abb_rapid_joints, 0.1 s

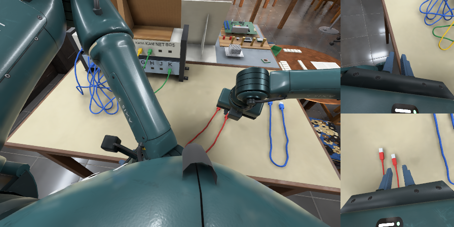R joints 95 39 -109 120 -118 80 -74, 444 -158 60, 38 -14 -92, -34 -94 1, 28. L joints 111 -4 -121 138 -84 92 20, 233 145 75, 28 60 -75, 91 -42 0, 20. Torso joints 341. Base. Head 8 52. Camera 104 11 461, 61 9 -79, 14 -99 0
T_ROB_R: MoveAbsJ [95.4,39.2,-109.1,120.4,-117.9,80.4,-74.1], vmax, fine, tool0;
T_ROB_R: g_MoveTo 28.1;
T_ROB_L: MoveAbsJ [110.8,-4.4,-121.4,137.6,-84.0,91.6,19.6], vmax, fine, tool0;
T_ROB_L: g_MoveTo 19.5;
Set_torso [340.7];
Set_base [0.0,0.0,0.0];
Set_head [8.0,52.0];

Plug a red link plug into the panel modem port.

T_ROB_R: MoveAbsJ [95.1,38.9,-109.5,120.6,-119.5,80.6,-73.2], vmax, fine, tool0;
